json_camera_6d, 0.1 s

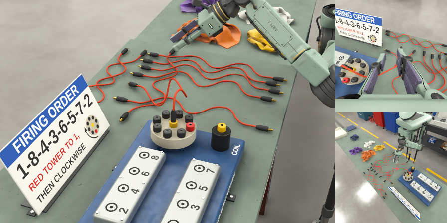R 34 -212 1436, -77 51 38, 4 -57 82, 28. Base. Camera 911, 0 -82 -57
{"arm": {"position": [0.034, -0.212, 1.436], "rotation": [-0.637, -0.647, -0.418, 0.036, -0.567, 0.823], "gripper": 0.028}, "base": [0.000, 0.000, 0.000]}

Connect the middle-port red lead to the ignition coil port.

{"arm": {"position": [0.016, -0.209, 1.457], "rotation": [-0.718, -0.499, -0.484, -0.140, -0.578, 0.804], "gripper": 0.028}, "base": [0.000, 0.000, 0.000]}
